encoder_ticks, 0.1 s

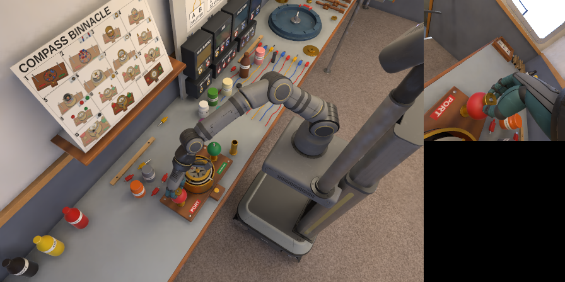R joints -27 46 38 74 -8 35 -32, 365 488 138, 0 0 -100, 8 100 0, 21, tips 13 22 104, 20 56 105, 5 55 105. Torso joints 527. Base. Camera 66 742 1069, 29 -45 -85, -83 -56 1
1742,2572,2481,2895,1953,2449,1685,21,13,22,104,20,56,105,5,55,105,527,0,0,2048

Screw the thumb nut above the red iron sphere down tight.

1703,2531,2424,2936,1944,2397,1790,6,16,45,96,18,44,101,5,44,101,527,0,0,2048
